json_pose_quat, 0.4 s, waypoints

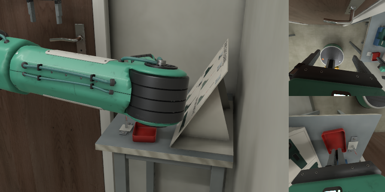R 440 -468 59, 29 9 -95, -29 96 0, 8. L 555 -20 341, 0 0 -100, 0 -100 0, 110. Base. Camera -422 -826 529, 85 35 -38, 38 -92 -1
{"right": {"position": [0.440, -0.468, 0.059], "rotation": [0.151, -0.147, 0.977, 0.023], "gripper": 0.008}, "left": {"position": [0.555, -0.020, 0.341], "rotation": [0.001, -1.000, 0.000, 0.001], "gripper": 0.110}, "base": [0.000, 0.000, 0.000]}

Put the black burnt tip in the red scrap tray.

{"right": {"position": [0.441, -0.468, 0.052], "rotation": [0.152, -0.141, 0.978, 0.024], "gripper": 0.000}, "left": {"rotation": [0.001, -1.000, 0.000, 0.002]}}
